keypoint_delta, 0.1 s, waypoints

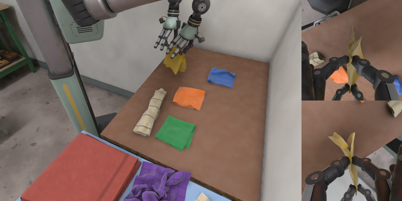R 155 473 839, -25 97 1, -81 -20 -55, 0, tips 0 -12 145, 23 87 142, 0 6 146, -23 78 145. L 100 473 918, -6 97 -23, 81 18 56, 1, tips 0 7 145, 23 -84 143, 0 -11 146, -23 -78 145. Base. Camera 1429, -1 70 71, 100 2 0

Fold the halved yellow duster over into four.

R497501496493498488497497484t500515493i500502499m500479489r500500500 L481501484498499493508499495t500485493i500495496m500521490r500500500 B500500500
